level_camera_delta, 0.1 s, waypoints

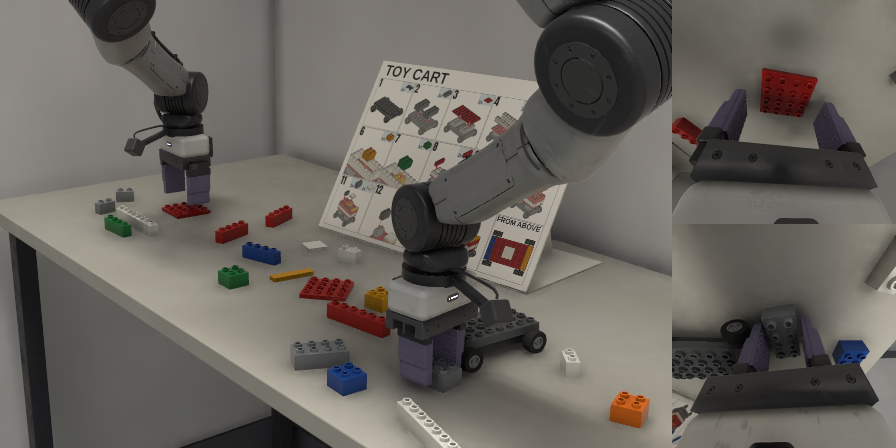R 107 468 1001, 0 100 0, -71 0 -70, 39. L -260 449 1661, 1 100 0, -56 0 83, 84. Base. Camera 488, 0 29 96, 100 0 0

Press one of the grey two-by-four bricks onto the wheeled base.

R500500500500499501462 L500500500
